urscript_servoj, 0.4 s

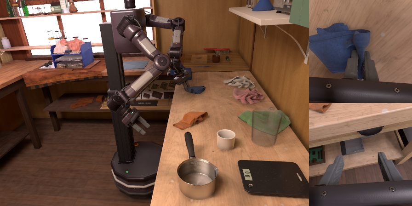R joints 48 19 147 95 -47 -105 -95, 190 -571 897, 72 -12 -68, -17 -99 0, 59. L joints 82 -13 -120 82 -71 -26 130, 420 -72 920, 39 12 -91, -78 -49 -40, 8. Torso joints 874. Base. Camera 407 -1584 1514, -14 90 -42, 99 12 -7
servoj([0.8454, 0.3238, 2.5700, 1.6667, -0.8140, -1.8263, -1.6542]) # right
rq_move(117) # right
servoj([1.4314, -0.2310, -2.1001, 1.4281, -1.2432, -0.4574, 2.2647]) # left
rq_move(237) # left
set_torso([0.874])
set_base([0.000, 0.000, 0.0000])

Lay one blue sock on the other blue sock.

servoj([1.4163, -0.2306, -2.0955, 1.4244, -1.2327, -0.4503, 2.2598]) # left
rq_move(209) # left
set_base([0.000, 0.000, 0.0002])
